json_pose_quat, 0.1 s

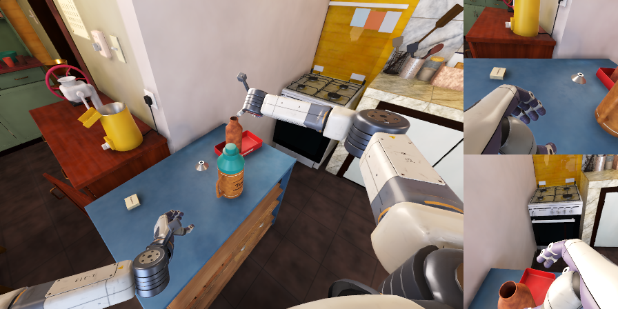R 772 -349 1066, 65 22 -73, 32 -95 0, 73, tips 15 3 124, 24 91 126, 6 90 125, -10 40 66, -22 39 59. L 464 11 882, 34 -62 -71, -88 -48 0, 44, tips 15 -17 124, 21 -76 125, 4 -76 125, -13 -77 121, -28 -79 109. Base. Head -21 43. Camera 128 -30 1469, 68 -26 -68, -36 -93 0
{"right": {"position": [0.772, -0.349, 1.066], "rotation": [0.059, -0.917, -0.149, -0.364], "gripper": 0.073, "thumb": [0.015, 0.003, 0.124], "index": [0.024, 0.091, 0.126], "middle": [0.006, 0.090, 0.125], "ring": [-0.010, 0.040, 0.066], "little": [-0.022, 0.039, 0.059]}, "left": {"position": [0.464, 0.011, 0.882], "rotation": [0.197, 0.793, -0.473, 0.329], "gripper": 0.044, "thumb": [0.015, -0.017, 0.124], "index": [0.021, -0.076, 0.125], "middle": [0.004, -0.076, 0.125], "ring": [-0.013, -0.077, 0.121], "little": [-0.028, -0.079, 0.109]}, "base": [0.000, 0.000, 0.000], "head": [-0.368, 0.747]}

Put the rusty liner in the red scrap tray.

{"done": true}
